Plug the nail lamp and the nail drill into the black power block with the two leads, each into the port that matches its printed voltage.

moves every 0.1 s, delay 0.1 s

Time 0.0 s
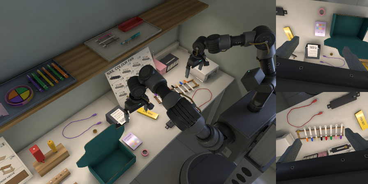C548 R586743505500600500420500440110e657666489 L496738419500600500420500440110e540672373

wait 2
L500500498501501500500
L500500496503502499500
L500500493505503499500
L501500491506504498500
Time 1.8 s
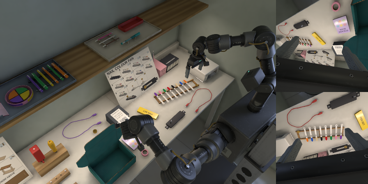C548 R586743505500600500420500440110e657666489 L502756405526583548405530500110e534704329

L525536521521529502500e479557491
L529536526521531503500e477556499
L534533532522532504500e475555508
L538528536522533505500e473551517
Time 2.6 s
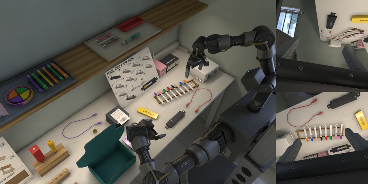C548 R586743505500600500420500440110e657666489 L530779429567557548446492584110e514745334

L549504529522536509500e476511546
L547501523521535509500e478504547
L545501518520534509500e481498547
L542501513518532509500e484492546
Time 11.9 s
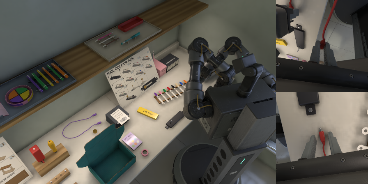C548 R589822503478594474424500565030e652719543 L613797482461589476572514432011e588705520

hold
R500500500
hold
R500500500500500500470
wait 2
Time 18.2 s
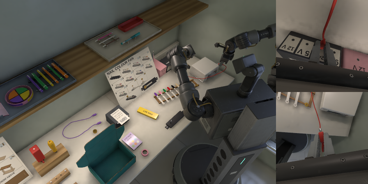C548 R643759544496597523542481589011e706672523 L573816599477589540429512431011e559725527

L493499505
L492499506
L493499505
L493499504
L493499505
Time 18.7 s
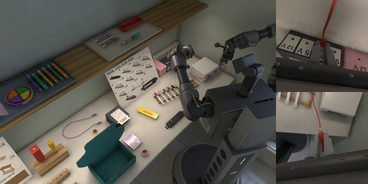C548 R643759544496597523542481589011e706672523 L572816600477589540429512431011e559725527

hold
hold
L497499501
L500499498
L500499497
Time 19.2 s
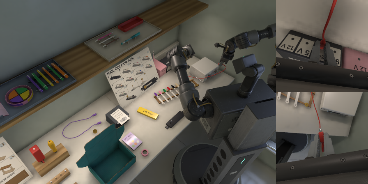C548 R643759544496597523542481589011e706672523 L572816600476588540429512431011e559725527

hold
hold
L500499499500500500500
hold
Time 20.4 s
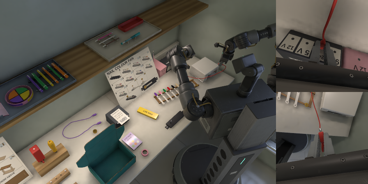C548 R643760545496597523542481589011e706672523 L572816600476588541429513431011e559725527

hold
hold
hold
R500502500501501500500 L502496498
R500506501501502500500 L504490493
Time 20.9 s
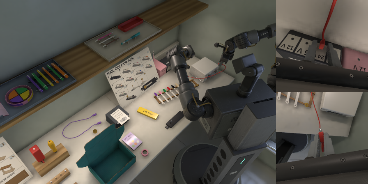C548 R643760545496597523542481589011e706672523 L572816600476588541429513431026e559725527

R501513502502504499500 L510480488499499499500
R501522504504507499500 L517469483498499499500
R501532505506510499500 L526464482496498497500
R502541506507513499500 L535463483493497494500
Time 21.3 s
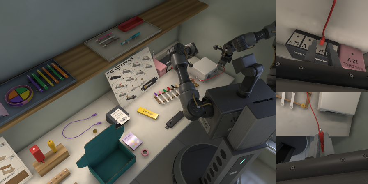C548 R643768546500596528550476583011e700674526 L579805594477589539430513430026e560716524

R501546507507514499500e462516515 L542468486490496491500
R500548507507514499500 L546474490488495489500
R499545507506513501500 L547481493488494488500
R499542507505512503500 L547486495488494487500
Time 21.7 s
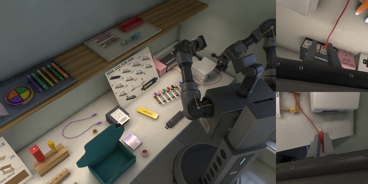C548 R643785548506593535563469571011e688680531 L594795589486596526435511425026e567711523

R499539507503510506500 L547490495488494487500
R499536508502506509500e494526522 L546494495488495487500
R500535510500503511500e508528526 L545497495489495487500
R500534512498501513500e520531529 L542501495490495487500e527511503
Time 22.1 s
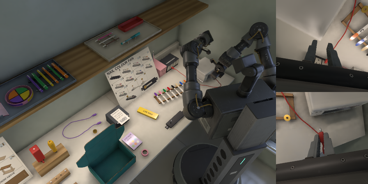C548 R643800552502592538574473562011e680691540 L612792587502600510444509418026e580714525

R500530511498500511500 L533506497492495490500
R499523508499499507500 L520509498495497494500
R498514504500499503500 L509508499498499497500
hold
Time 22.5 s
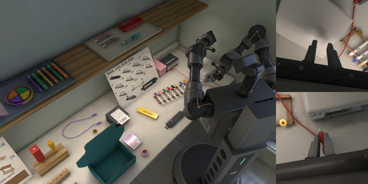C548 R643811556491593536577484562011e686702549 L624794586513599500449507414026e589718526

hold
hold
L500500500
R500501501 L500502500
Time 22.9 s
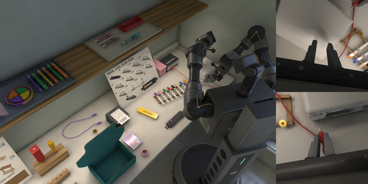C548 R642812556490593536577484562011e687703550 L624794586514599500449508414026e588719526

R498504503500500501500 L500509500
R497507505 L500516500
R497508507 L500519500
R497507507 L500517500
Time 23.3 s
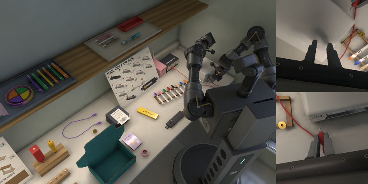C548 R642814557489593536577484562011e687705551 L624799586514599500449507414026e588721527

R496505506 L500512500
R496503505 L500510499
R496502506 L500511500
R496502506
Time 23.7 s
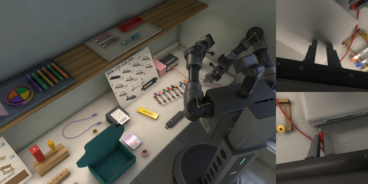C548 R640815559489592537577484562011e687708553 L624801586514599501449508414025e587723528

R495501506
R495500507 L501511500500500499500
R495500507
R495500507
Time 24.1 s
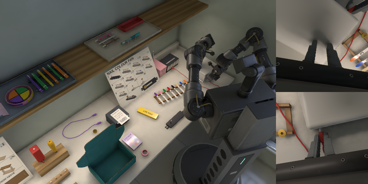C548 R639815561489593536577484562011e686708553 L624801586514599501449508414025e588723528

R494501509
R494501510
R493501510
R493502511
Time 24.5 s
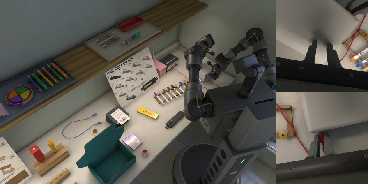C548 R637815563490593536576484562011e686709553 L624801586514599501449508414025e587723528

hold
hold
R499502504
R501501501
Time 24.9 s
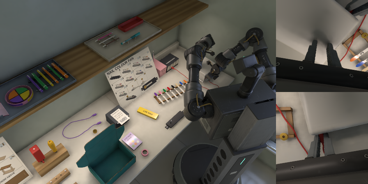C548 R637815563490593535577484562011e686709553 L624801586513599502449508414025e587723528

R502501501
hold
R501501501 L500511500
hold
hold
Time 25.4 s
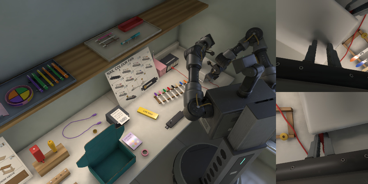C548 R637815563489592537577485562011e686709553 L624801586514599501449508414025e587723528

R501501501499500500510 L500511500499500499496
hold
hold
hold
R501497499 L501507501501500499500
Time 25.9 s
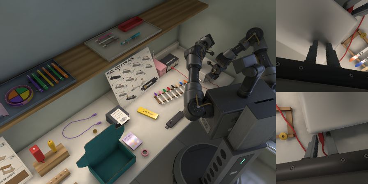C548 R637815563489593536577485562021e687709554 L624801586514599500449507414021e588723528

R502491495 L500500501
R501480487499497499500e499478487 L495486498501497500500
R498470477499494498500e499469482 L485467492501492501500
R493467470498490497500 L472452484502486503500
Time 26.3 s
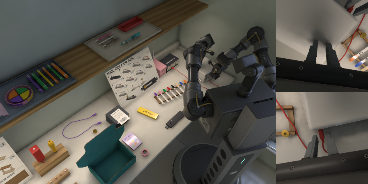C548 R638812561489593535576485564021e688705551 L623800586514599500450507413021e586721527

R487474469496487496500 L462451477502482505500e459455481
R481483473493485496500 L456456474502479506500e457455477
R475490479491484497500 L452461471501477506500e458457473
R470493485488485498500 L452464467500477505500e462459468
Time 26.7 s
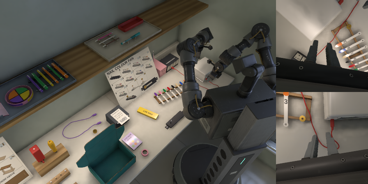C548 R633801549488595529563485576021e686695545 L610781578507600506471508405021e571705521

R465495489485486499500 L452465463500477505500e465461465
R461494496481488501500 L454466459500478505500e468461461
R456493503477490502500 L456468457500478504500e468466460
R452492512472492504500 L458469455499479503500e471467456
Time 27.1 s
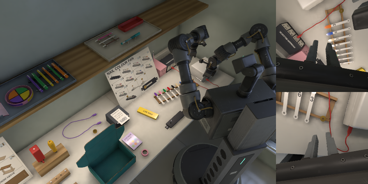C548 R620798544486599507547501588021e684698547 L591767564498600509501509400021e555689507

R448491517469494505500 L460470454499481502500e473471454
R448490520468495506500 L464471455499483502500
R452489520470496506500e453535498 L470475458500485501500
R456489520472497506500e450536493 L474478462500486501500e485482459
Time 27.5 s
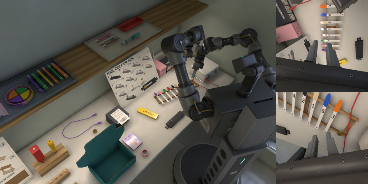C548 R600795550481592466537539584021e673711551 L575755546493599508527510404021e543678489

R467491517479497505500e457536493 L480483471499489501500e492484466
R478494511486498504500 L487488480499493501500
R489497506493500502500 L494494490
hold
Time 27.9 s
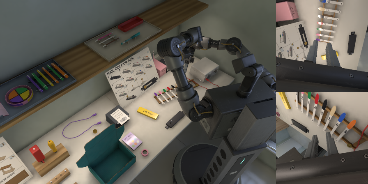C548 R586791557478576439530565570021e656725548 L567748534491599507541510409021e538672476

hold
R501500500500500500500
hold
R500500500
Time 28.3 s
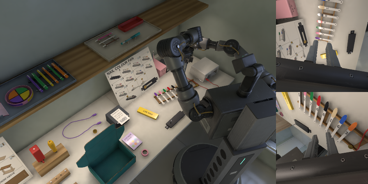C548 R585791558477574437530567568021e654727548 L566747533490599507542510410021e538672475

B498500503
B494500511
B487500523
R499499498 L499499497 B479499537
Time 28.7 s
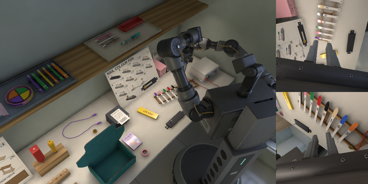C548 R584791556478574437529567568021e653727547 L565747532490599506542510410021e538672473

R499499497 L499499496 B472499550
L499499495501499500500 B467498559
R500499498 L500499498 B462497567
R500499499 B458497574
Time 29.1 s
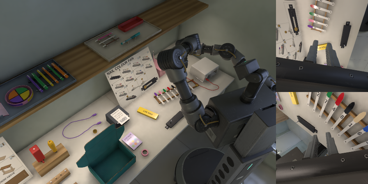C548 R572791537486574434520567571021e643727536 L557747510490599505554510416021e537672448

L500499498500500500500 B456496576
B454496578
R500500499 B453496578
B454496576
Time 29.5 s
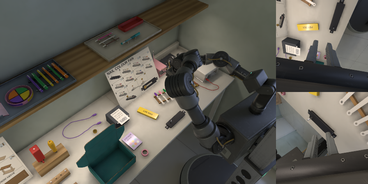C548 R558791500502574433504567574021e626727515 L549747470489599503572510431021e543672406

L502499500 B456496573
R501500501 B460497565
B464497558
L501500502 B470498549
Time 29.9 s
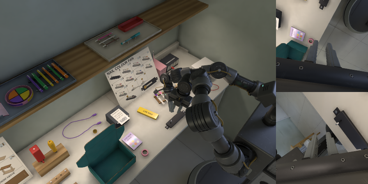C548 R553791461516574435487567573021e616727491 L551747430488599501585510449021e559672366

B475498539
R500500502 B482499528
R500500502 L500500502 B490499515
R500501504 L499501504 B497499506
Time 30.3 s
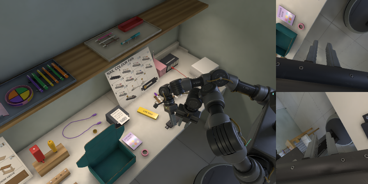C548 R554790439524574438478567571021e613727477 L556747408488599499591510460021e572672346

B505499503
B514499505
B523499510
R498501500 B531500514
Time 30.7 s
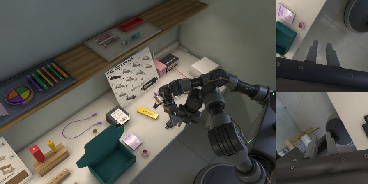C548 R553790440525574438477567571021e611727478 L555747409488599499591511460021e571672346

B539500518
B546500518
L499500501 B553500520
L499500501 B558501522
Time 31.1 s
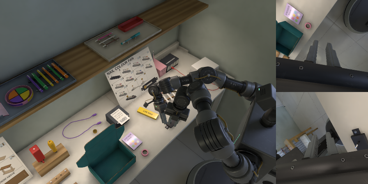C548 R537790444527574439475567570021e594727484 L540747413488599498593510464021e559672352

B563501524
B566502524
B568502525
R500500499 B569502524
